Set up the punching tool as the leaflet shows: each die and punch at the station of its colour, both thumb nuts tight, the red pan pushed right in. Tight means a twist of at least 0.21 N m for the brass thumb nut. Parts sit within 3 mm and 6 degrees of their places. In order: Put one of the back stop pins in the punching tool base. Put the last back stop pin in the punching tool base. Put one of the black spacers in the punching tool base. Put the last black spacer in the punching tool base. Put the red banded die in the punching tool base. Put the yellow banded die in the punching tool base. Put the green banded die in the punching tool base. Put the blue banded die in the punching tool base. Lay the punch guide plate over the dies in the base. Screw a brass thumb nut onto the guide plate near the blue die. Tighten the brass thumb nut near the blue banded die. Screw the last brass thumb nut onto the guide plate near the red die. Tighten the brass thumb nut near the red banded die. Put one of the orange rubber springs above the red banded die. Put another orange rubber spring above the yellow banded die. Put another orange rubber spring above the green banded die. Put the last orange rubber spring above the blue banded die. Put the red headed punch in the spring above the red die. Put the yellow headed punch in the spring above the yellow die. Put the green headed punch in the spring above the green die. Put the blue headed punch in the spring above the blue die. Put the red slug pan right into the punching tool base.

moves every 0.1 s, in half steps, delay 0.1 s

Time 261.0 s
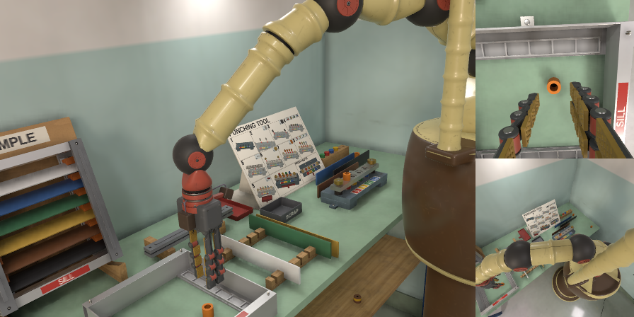C519 R470639461500600500573500432041e549501486

R495566497501500502500
R504564499
R506554500
R504538501
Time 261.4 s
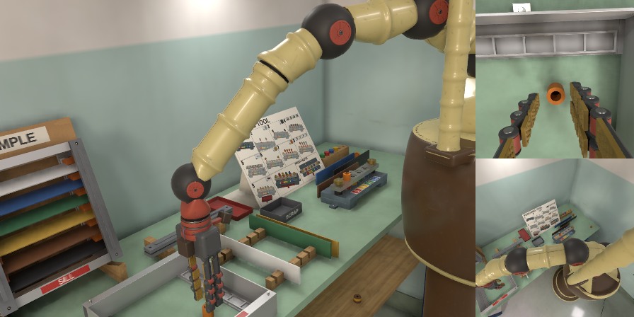C519 R468654461501600501574500432041e546514484

R502522501
R504508499
R504500499
hold
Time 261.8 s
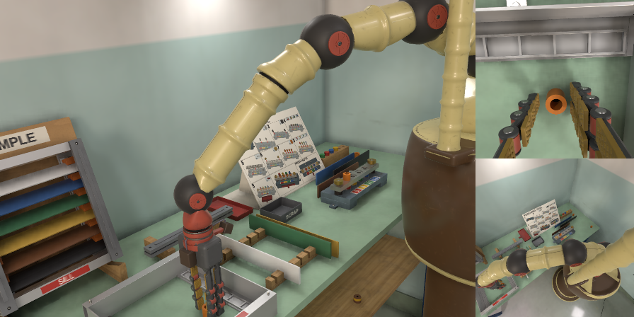C519 R469659461500600500574500432041e545519484

hold
hold
hold
R504494499
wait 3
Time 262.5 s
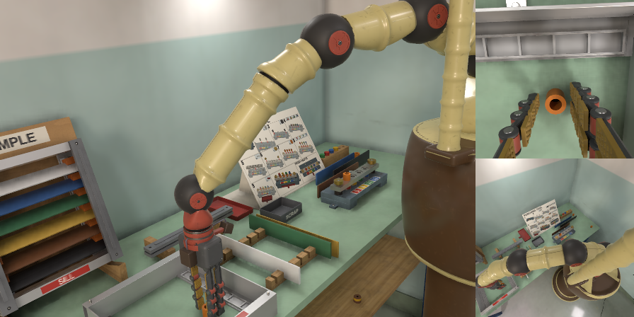C519 R469659461500600500574500432041e545519484

R502496501500500500481
hold
hold
hold
hold
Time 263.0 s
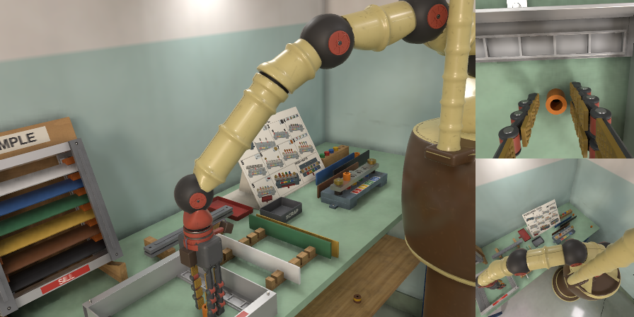C519 R469659461500600500574500432041e545519484

hold
hold
R504496499
hold
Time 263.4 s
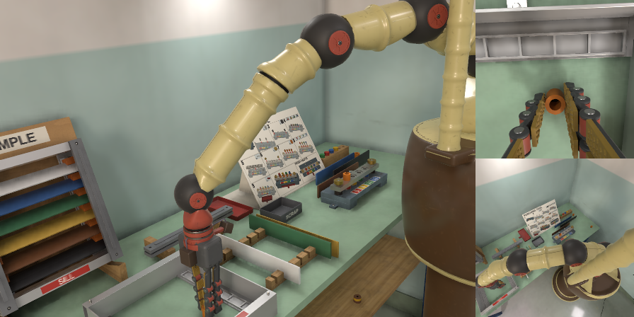C519 R469659461500600500574500432024e545519484

R504496499500500500497
hold
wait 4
R502470499
R502444499
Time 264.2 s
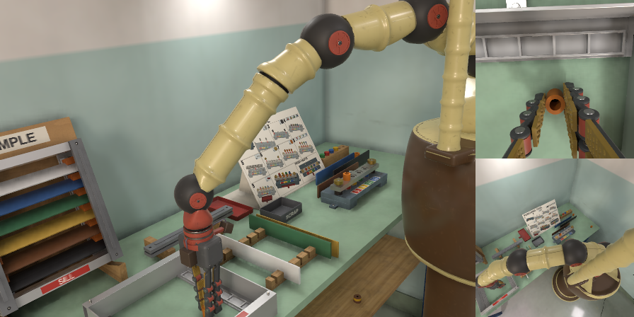C519 R469658461500600500574500432023e545519484

R501412498
R509398502
R517392516
R530406535
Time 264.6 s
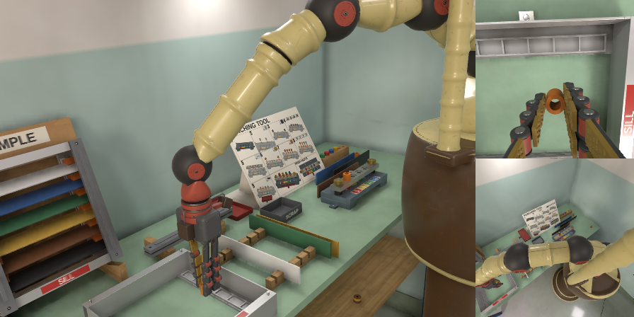C519 R469640461499600500574500432023e548506485

R549438559
R564468578
R571488589
R571494587
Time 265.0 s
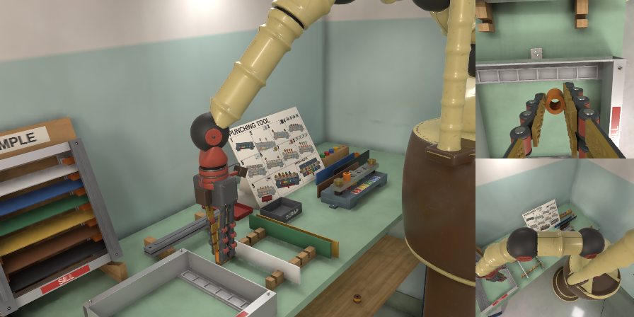C519 R480629475499600500574500432023e554488492

R573496586
R573496586
R573496586
R573496586
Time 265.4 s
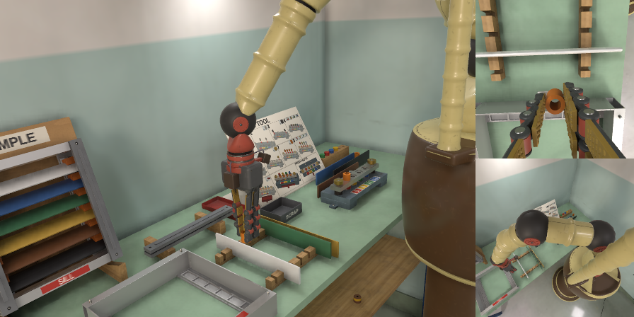C519 R495629494499600500574500432023e560478502

R571496587
R571496587
R571496587502500499500
R570496585
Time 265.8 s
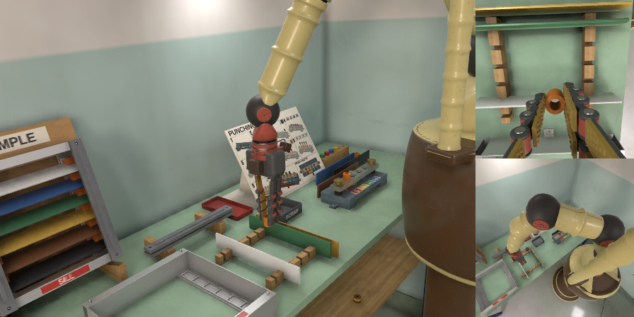C519 R510629513500600500574500432023e566471513

R572498584
R571496587
R571496587
R571496587
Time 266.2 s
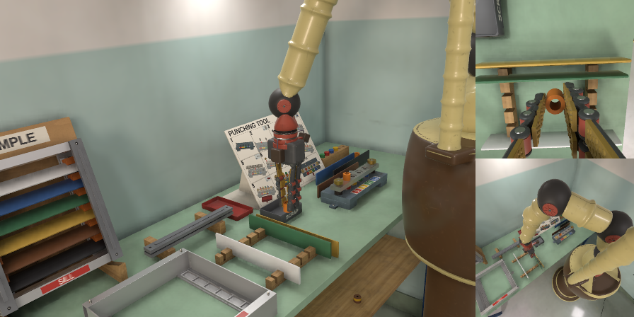C519 R525629532499600500574500432023e572467524

R572496584
R570496585
R571496587
R571498587
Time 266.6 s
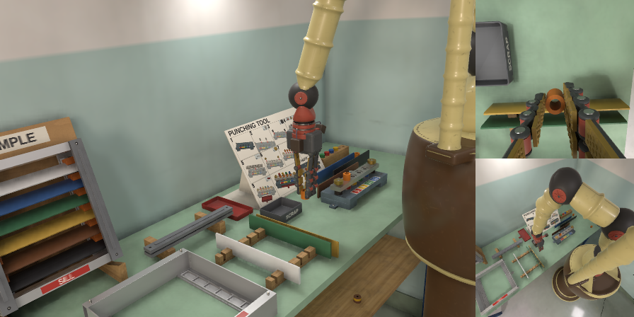C519 R540629551499600500574500433023e579463536

R571498587
R568496585
R568494585
R571496587
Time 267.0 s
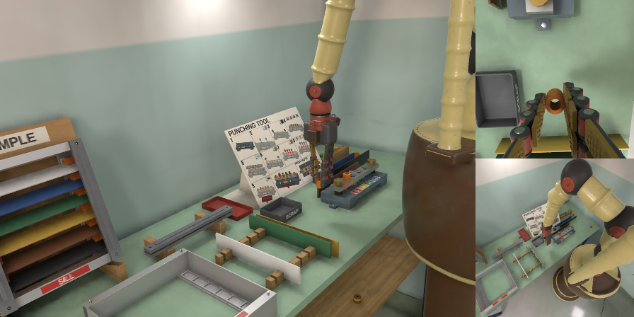C519 R555629570499600500574500433023e587462549

R571498587
R571498587
R569496587
R569496587
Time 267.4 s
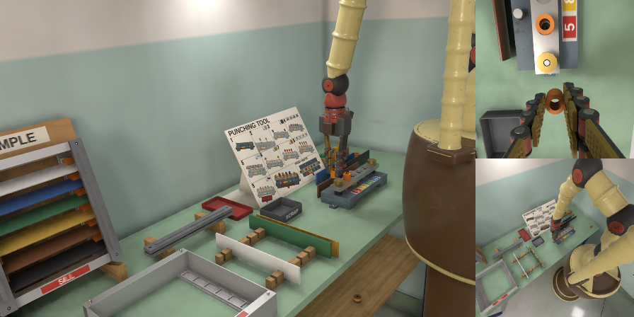C519 R570629588499600500574500433023e596462562

R569496587502500499500
R569498587
R563502582
R554508570
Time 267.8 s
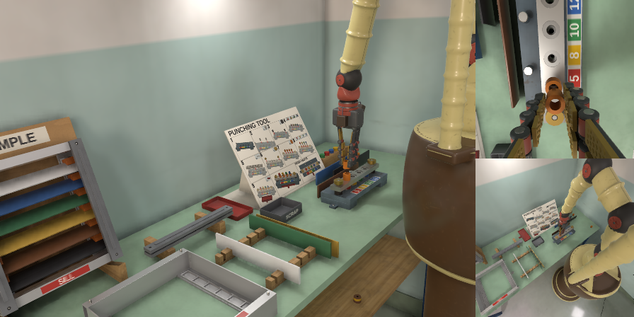C519 R585629607499600500574500433023e607463573

R532522541
R512532515
R502528499
R499518498
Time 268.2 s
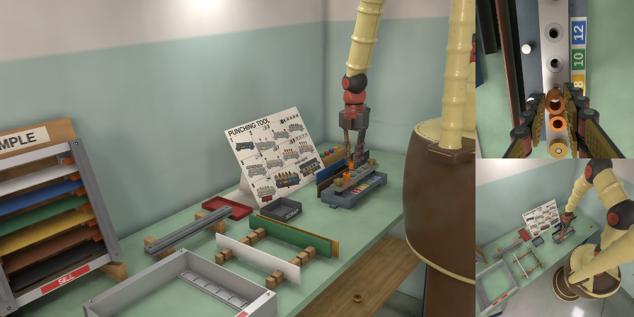C519 R591635615500600500574500433023e610467580

R500510500
R502506499
R504502501
R504500499
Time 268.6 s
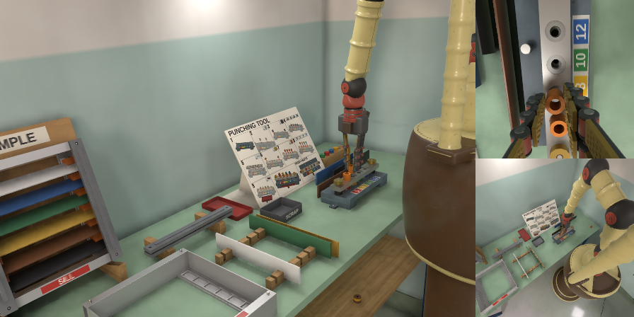C519 R590638615500600501574500433023e609470582

hold
hold
hold
hold
hold
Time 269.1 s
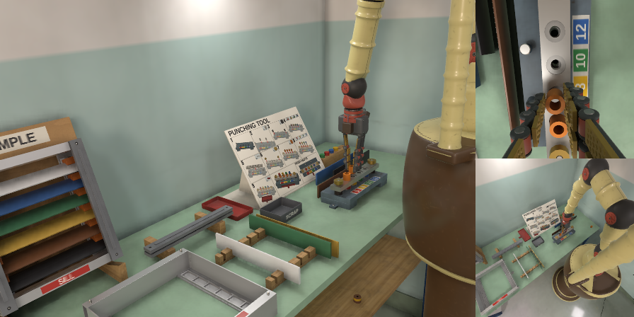C519 R590638615500600501574501433023e609470582

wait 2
R504502499
R503506497
R505508495
R503508497
R503508497
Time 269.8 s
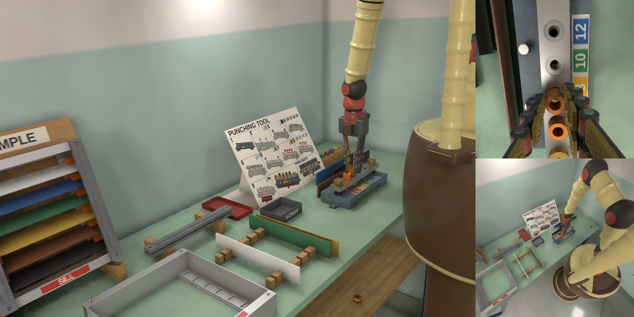C519 R591639614500600501574500433023e609471583

R504508499
hold
hold
hold
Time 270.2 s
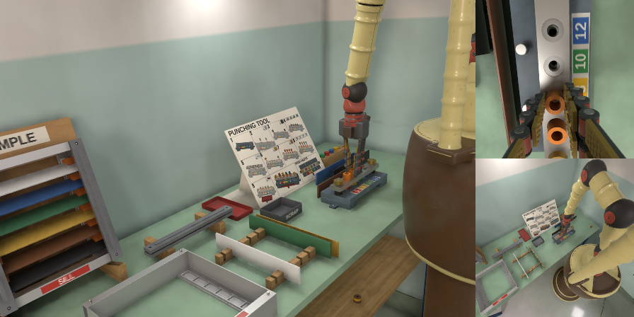C519 R591641614500600501574500433024e608473584

hold
R502498499500500500517
hold
hold
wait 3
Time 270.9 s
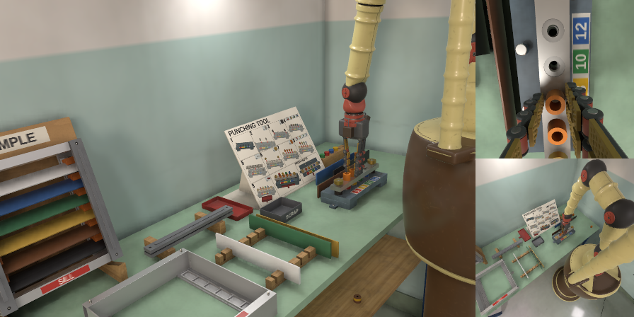C519 R591641614500600501574500433033e608473584

hold
hold
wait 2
R504474499
R505452503500502500500
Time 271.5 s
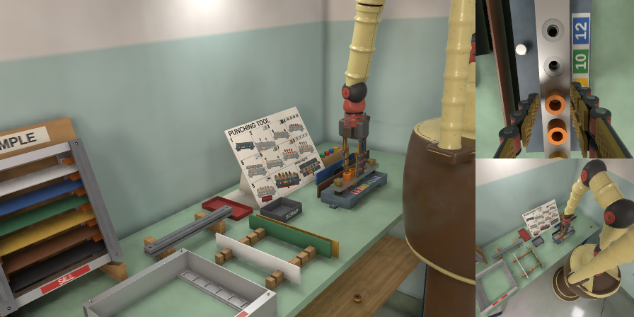C519 R591641614500600500574500433041e609472583

R511448532500512500500
R521460563498524501500
R528476590498534501500
R531492601500538500500
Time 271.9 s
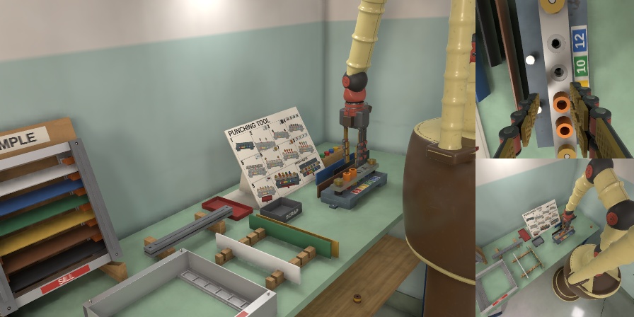C519 R593632621500600501567501426040e613467583

R532498605500538500500
R532498603500538500500
R531496601502540499500
R531496601502540499500
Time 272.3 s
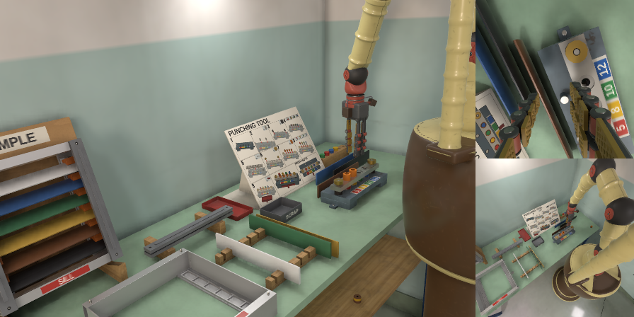C519 R599632643499600499544499410041e619472593

R531496601502538499500
R531498601502538499500
R531498601502540499500
R531498601502540499500
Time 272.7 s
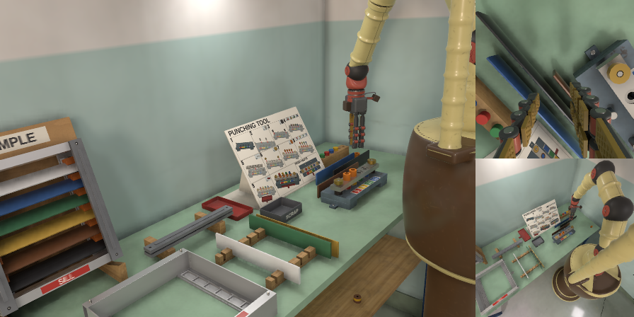C519 R606632666499600499516499401041e624480602

R532496603502538499500
R531496601502538499500
R531496601502538499500
R528500598502538499500
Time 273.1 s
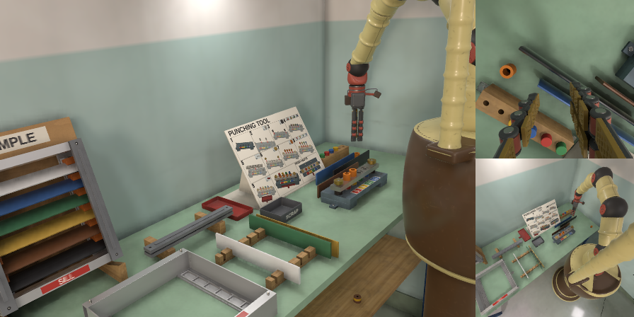C519 R613632688499600499486499401041e628491612

R525518584502532499500
R519538563502524499500
R511544532502514499500
R500536508
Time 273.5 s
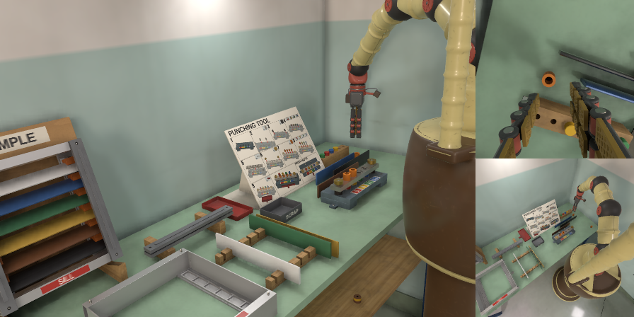C519 R619636707499600498463498407040e632507621

R497522495504500499500
R498512492
R499502496
hold
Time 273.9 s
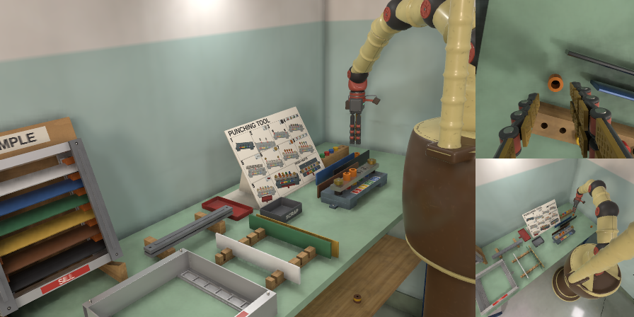C519 R619642708500600499461499408041e632512622

hold
hold
hold
hold
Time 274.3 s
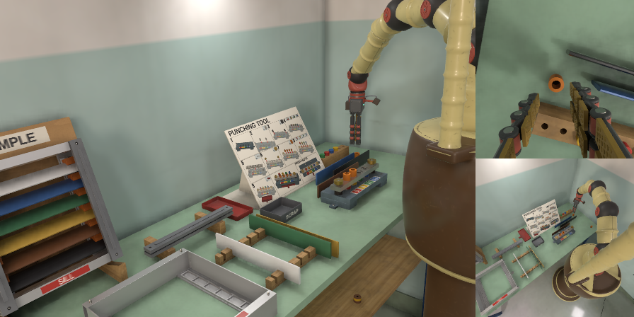C519 R619643708500600500461500408041e632513622

R497494495
R496494493
hold
R499496496
hold
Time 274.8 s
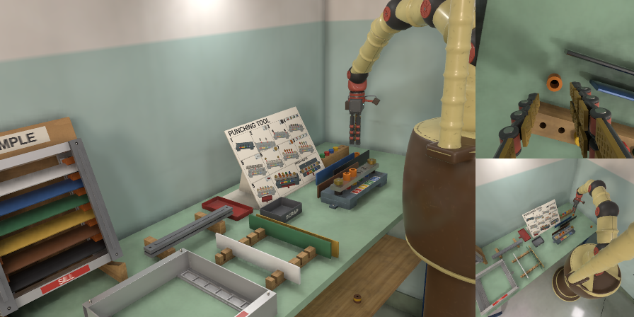C519 R619643708500600500461500408041e631512622

hold
R503512495
R507530494
R506548492
R505552495
